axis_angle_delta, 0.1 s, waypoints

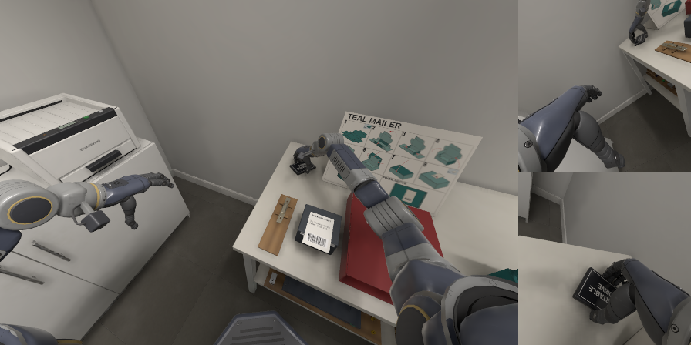R 714 -263 815, 5 -9 -99, 93 38 1, 68, tips 15 4 125, 21 87 125, 4 86 126, -13 86 122, -28 87 110. L 427 270 963, 16 -9 -98, -85 49 -18, 96, tips 15 21 118, 21 -115 118, 4 -116 120, -12 -116 116, -27 -110 98. Base. Head -5 44. Camera 114 -6 1373, 71 -6 -70, -8 -100 0

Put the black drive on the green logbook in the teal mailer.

right position: -0.1 0.0 -0.2; rotation: -0.15 0.24 -0.96 1.0; gripper: 5.2; thumb: 0.0 1.0 0.0; index: 0.0 -0.7 0.0; middle: 0.0 -0.3 -0.1; ring: 0.0 -0.2 0.0; little: 0.0 -0.5 -0.1
left position: 0.0 -0.1 0.0; rotation: 0.20 0.42 0.88 0.8; thumb: 0.0 0.0 0.0; middle: 0.0 0.0 0.0; little: -0.1 -0.2 -0.2
base: 0.0 0.1 0.0
head: 0.3 -0.3
